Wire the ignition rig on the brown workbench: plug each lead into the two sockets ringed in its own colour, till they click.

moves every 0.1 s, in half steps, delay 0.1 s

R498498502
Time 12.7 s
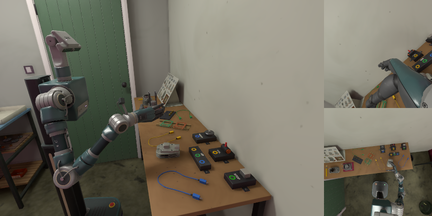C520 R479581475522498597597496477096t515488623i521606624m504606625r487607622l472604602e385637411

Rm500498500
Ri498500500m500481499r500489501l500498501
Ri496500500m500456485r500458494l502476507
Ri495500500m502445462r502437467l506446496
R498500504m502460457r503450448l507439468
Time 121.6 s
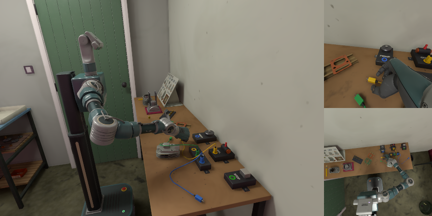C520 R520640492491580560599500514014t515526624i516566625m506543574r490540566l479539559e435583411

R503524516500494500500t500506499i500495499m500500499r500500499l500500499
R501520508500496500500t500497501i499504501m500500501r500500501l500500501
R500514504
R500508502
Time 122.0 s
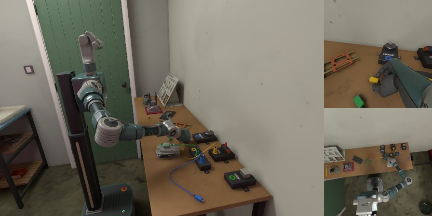C520 R521645494489579560598500518013t516528624i515566625m506543574r490540566l478539559e437586413

R498506504t499498500
hold
R496506504498500500500t498498500i499503500
Rt498498500
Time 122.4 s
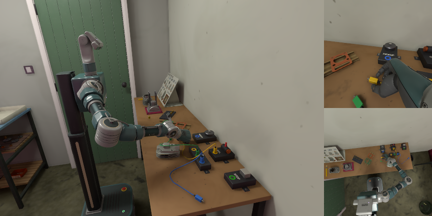C520 R521645494490580560598500518013t516527624i515566625m506544574r490540566l478539559e437586413

hold
Rt498502500i499500501
R496500502t499504500i500497500
R496498502
R496498504t499505500i500495500
Rt499504500
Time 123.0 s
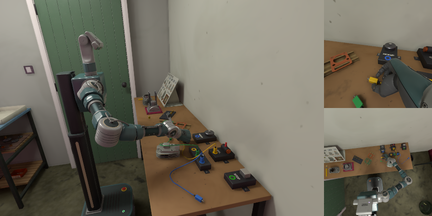C520 R521645494489580559598500518010t516529624i515564625m506544574r490540566l478539559e437586413

Rt499504500i500496500
R498498502t500505500i501495500
Rt500505500i501495500
R498498502t500502499i501498499
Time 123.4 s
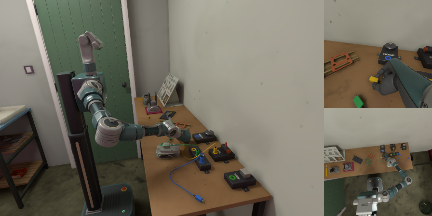C520 R521644494489580559598500518004t515533625i516560626m506544574r490540566l478539559e437586413

Rt500508497i501492497m500500499r500500498l501500499
Rt501514495i502487495m500500497r500500497l501500497
Rt501510497i501491497
R498490502t501507498i501493498m500500497r500500497l501500497
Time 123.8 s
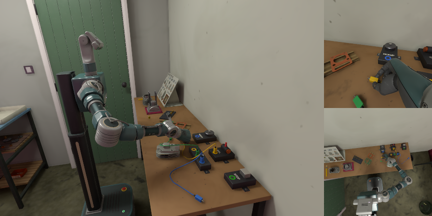C520 R521644494489580559598500518002t515535624i516559625m506544572r490540564l479539557e437586413

R498476504496500498500i501494498m500500497r500500497
R496464504488500497500m500500497r500500497l500500498
R496462504478500496500t501506498m500500497r500500497l500500498
R498462498470500496500m500500497l500501498
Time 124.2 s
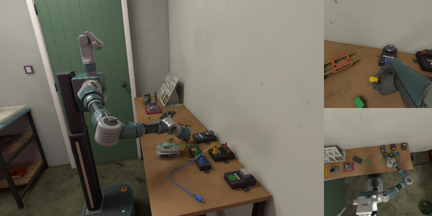C520 R521639494491583554598500518002t515534624i516559625m506544569r490540561l479539555e437582412

R503462492464502493500m500500497r500501498
R505464486462502493500t501508498i501492498m500500497l500501499
R508470481462502493500t501506498i501494498m500501498l500501499
R508474477462502493500i500494498r499501499
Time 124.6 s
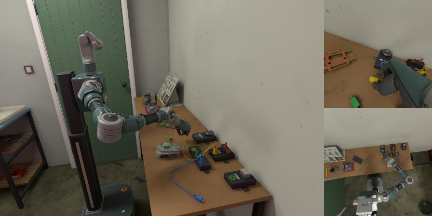C520 R522632490496595531599499516003t515534624i516559625m507544565r490541558l479540553e440579413

R508478475462502493500l500501499
R510480475462500495500r500501499e521488512
R510482475462500495500r500501499e521488512
R510482473462502493500e521490514
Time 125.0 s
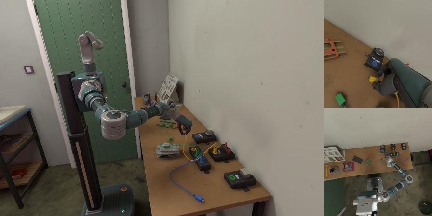C520 R525628483500600503599499515003t516534624i516559625m507545564r490542557l478541552e444577416

R508484473462502493500
R510484473462502495500
R510488473462502495500
R510488471462502495500
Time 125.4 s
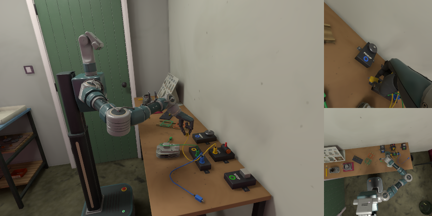C520 R528624476505597475599499514003t516534624i516559625m507545564r490542557l478541552e449576419

R510488471462502495500
R510488471462502495500
R510492471462502495500
R510496471462502495500
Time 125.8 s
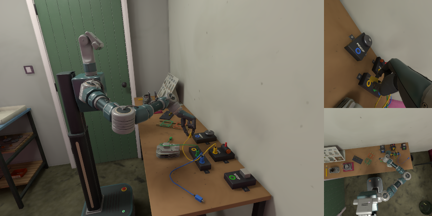C520 R531622468508586449599499512003t516534624i516559625m507545564r490542557l478541552e453576423

R511500469462502493500
R508506473464500495500
R503516482470500496500
R501520492476502496500
